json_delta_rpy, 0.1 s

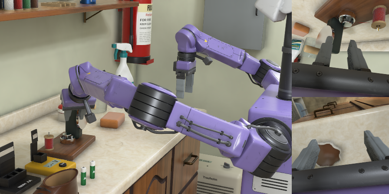R 462 -362 133, 0 0 -100, 0 100 0, 94. L 673 90 127, 46 -53 -71, 73 68 -3, 34. Camera -72 1346 561, 36 -90 -25, -92 -38 4

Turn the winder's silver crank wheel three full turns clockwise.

{"left": {"position": {"x": -5.9, "y": -6.4, "z": 5.0}, "rotation": {"roll": 0.4, "pitch": 0.8, "yaw": 3.8}}}
